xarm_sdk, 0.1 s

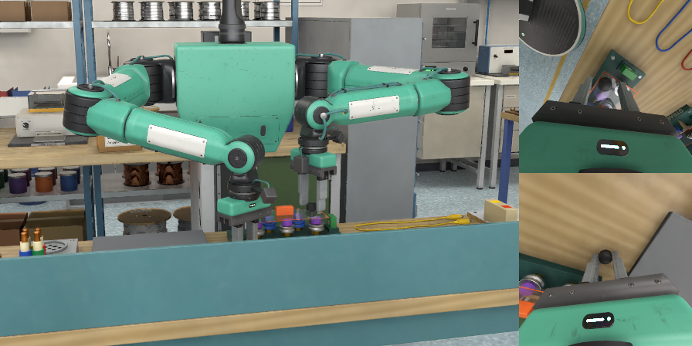R 637 -46 18, 0 0 -100, 56 -83 0, 25. L 491 131 76, 0 0 -100, 89 45 0, 50. Base. Camera 1965 -222 500, -96 15 -23, 15 99 0
right.set_servo_cartesian([637.0, -45.6, 17.6, -179.7, 0.1, 34.4])
right.set_gripper_position(192)
left.set_servo_cartesian([491.0, 131.5, 76.3, 179.9, 0.1, 116.8])
left.set_gripper_position(388)
base.move(0.0, 0.0, 0.0)

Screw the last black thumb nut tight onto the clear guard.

right.set_servo_cartesian([637.1, -45.9, 38.6, -179.7, 0.2, 35.4])
right.set_gripper_position(3)
left.set_servo_cartesian([490.2, 132.3, 95.3, 180.0, 0.1, 117.8])
